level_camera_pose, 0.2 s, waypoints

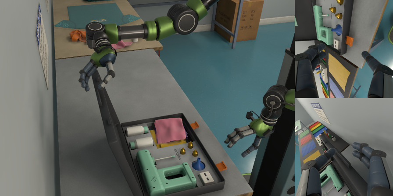R -176 504 827, -21 45 -87, -92 22 34, 42, tips 0 -30 146, 12 29 147, -12 29 147. L 337 771 812, -68 71 -19, 68 71 19, 92, tips 0 55 146, 12 -54 147, -12 -54 147. Base. Camera 884, 0 56 83, 100 0 0
R456626457479545413408522534042t500500500i500500500m500500500 L584693453432571481568571519092t500500500i500500500m500500500 B500500500

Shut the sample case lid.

R456626457478546414408521534042
